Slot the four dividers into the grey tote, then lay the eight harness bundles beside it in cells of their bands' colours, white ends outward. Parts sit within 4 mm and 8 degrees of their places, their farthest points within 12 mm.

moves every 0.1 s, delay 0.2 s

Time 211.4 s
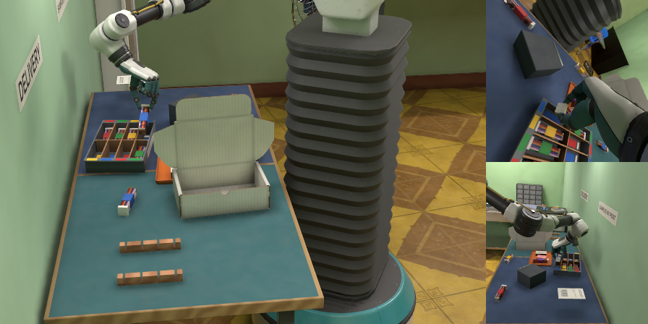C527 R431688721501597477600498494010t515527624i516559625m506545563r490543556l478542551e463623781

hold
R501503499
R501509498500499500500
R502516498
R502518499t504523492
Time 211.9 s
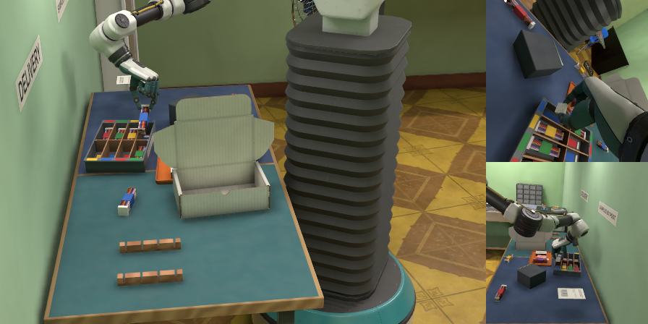C527 R431689721501597477600498494010t515527624i516559625m506545563r490543556l478542551e463623781

R501517500
R501514499
R501509499
R502505498t501522493
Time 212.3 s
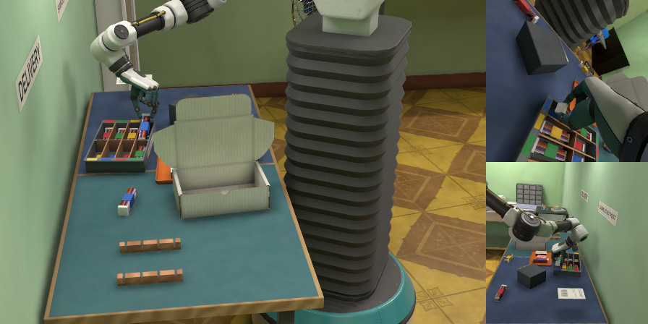C527 R431696721501597477600497495010t517528624i516560625m506545563r490543556l478542551e466630776

R502502498
R501500498
hold
hold
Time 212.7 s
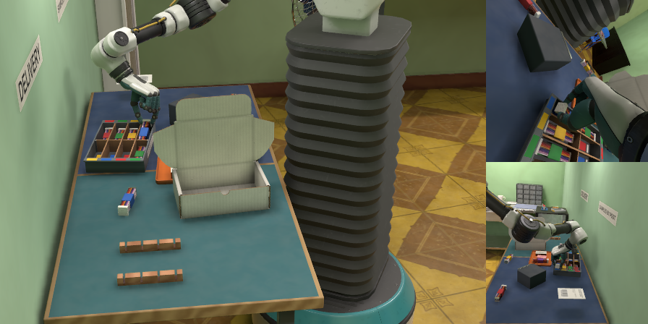C527 R431699720501597477600497495010t517528624i515560626m506545563r490543556l478542551e467632774

hold
Rt500511497i502489497
R502499500t501500500i500499500
Rt500498500i500502500
R501498500t500496500i499504500
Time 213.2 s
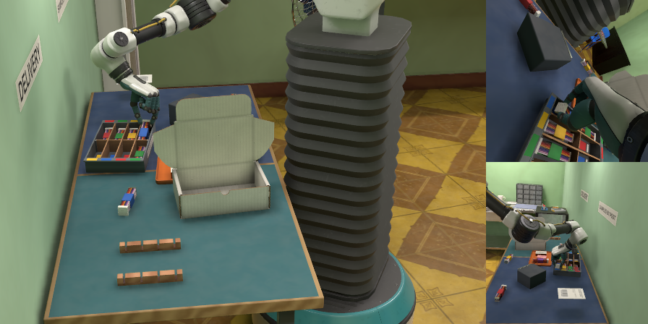C527 R431700720501597477600498495010t517528624i515560626m506545563r490543556l478542551e467633773

R502493500t499491499i499513499m500500502r500499502l500499501
R505487499t499481500i500523499m500499506r500497503l501497503
R515485496500501501500t498487500i500518499m500499504r500498506l501498505
R528486493t499493500m500499508r500499504
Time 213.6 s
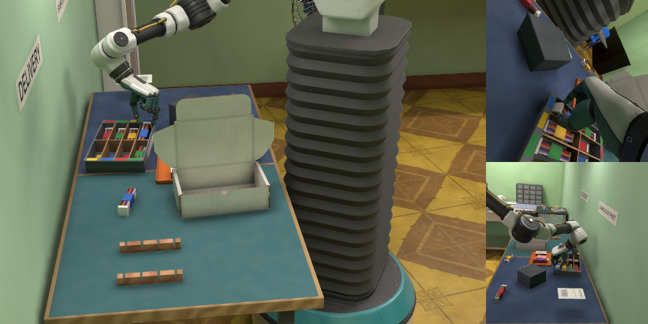C527 R431699720501597477600498495018t517523624i515566626m506545563r490543556l478542551e467632774

R544493490t499500500i500501500r500500503l500500502
R554499488499500500500m500500505r500500502l500500502
R558504488r500500502
R558505488499500499500m500500501r500500502
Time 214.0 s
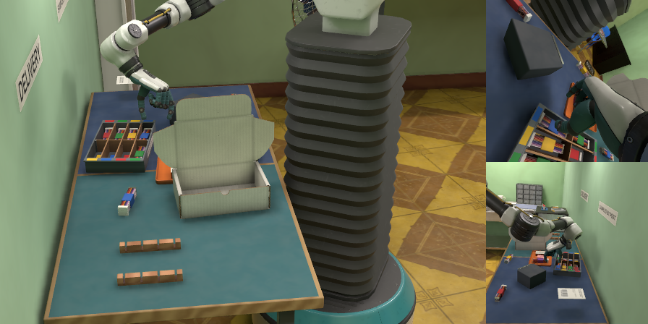C527 R440695717500597477600499494039t516510624i515583625m506544572r490541562l479539556e466627783

R558505488r500500502l500500502
R557505489499500498500r500500502
R558504489499501498500r500500502
R557503488l501500501
